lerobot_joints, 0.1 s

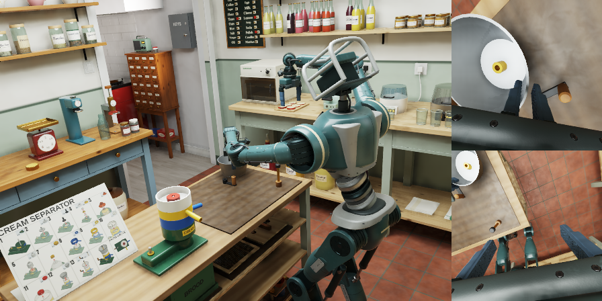R joints 138 33 -118 80 -52 98 -140, 476 -203 397, 0 0 -100, 0 -100 0, 110. L joints 75 11 -71 51 -111 77 88, 644 74 90, 20 -17 -96, -76 59 -26, 18. Torso joints 384. Base. Camera -813 1235 870, 74 -57 -35, -63 -77 -10
{"right_j1.pos": 137.6, "right_j2.pos": 32.6, "right_j3.pos": -118.4, "right_j4.pos": 80.1, "right_j5.pos": -52.2, "right_j6.pos": 97.8, "right_j7.pos": -139.9, "right_grip.pos": 100, "left_j1.pos": 74.9, "left_j2.pos": 11.3, "left_j3.pos": -71.0, "left_j4.pos": 50.6, "left_j5.pos": -110.6, "left_j6.pos": 77.2, "left_j7.pos": 88.2, "left_grip.pos": 16, "t1.pos": 383.9, "forward.pos": 0.0, "left.pos": 0.0, "turn_left.pos": 0.0}

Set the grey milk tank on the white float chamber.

{"right_j1.pos": 137.6, "right_j2.pos": 32.6, "right_j3.pos": -118.4, "right_j4.pos": 80.1, "right_j5.pos": -52.2, "right_j6.pos": 97.8, "right_j7.pos": -139.9, "right_grip.pos": 100, "left_j1.pos": 75.0, "left_j2.pos": 11.3, "left_j3.pos": -71.0, "left_j4.pos": 50.6, "left_j5.pos": -110.5, "left_j6.pos": 77.3, "left_j7.pos": 88.3, "left_grip.pos": 0, "t1.pos": 383.8, "forward.pos": -0.1, "left.pos": -0.1, "turn_left.pos": 0.0}
